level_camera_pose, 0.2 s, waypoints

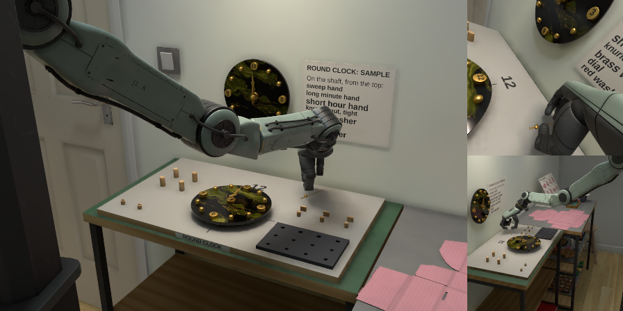R 192 615 1277, 0 100 3, 3 -3 100, 10, tips 22 36 129, 24 77 131, 8 53 89, -14 48 80. Base. Camera 1517, -1 38 93, 100 2 0
R548654569500600503503497600010t500500500i500500500m500500500r500500500 B500500500

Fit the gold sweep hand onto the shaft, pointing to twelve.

R548656569500600503503497600009i500499500r500500499
